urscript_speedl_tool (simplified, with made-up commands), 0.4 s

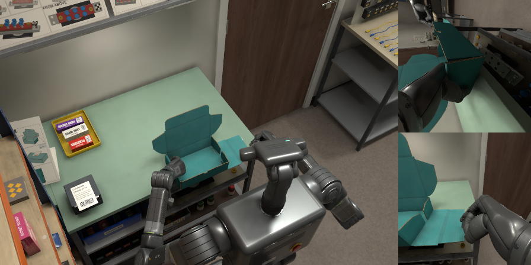R 261 1448 1081, -71 70 9, -14 -26 95, 0, tips 21 44 80, 17 48 124, 6 44 75, -10 40 66, -22 39 60. L -97 1477 968, -39 69 61, -89 -11 -44, 3, tips 15 -38 124, 22 -57 125, 4 -56 124, -13 -54 120, -27 -55 109. Base. Camera 2360, 1 78 62, 100 -2 0

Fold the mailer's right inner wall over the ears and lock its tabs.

right: speedl(in_tool([-0.073, -0.037, -0.005, -0.11, 0.37, 0.60]), a=5)
right: rq_move(255)
right: set_thumb([0.000, 0.000, 0.000])
right: set_index([0.000, 0.000, 0.000])
right: set_middle([0.000, 0.000, 0.000])
right: set_ring([0.000, 0.000, 0.000])
right: set_little([0.000, 0.000, 0.000])
left: speedl(in_tool([0.001, 0.000, 0.000, 0.00, 0.00, 0.00]), a=5)
left: rq_move(255)
left: set_thumb([0.000, 0.000, 0.000])
left: set_index([0.000, 0.000, 0.000])
left: set_middle([0.000, 0.000, 0.000])
left: set_ring([0.000, 0.000, 0.000])
left: set_little([0.000, 0.000, 0.000])
set_base([0.000, 0.000, 0.000])
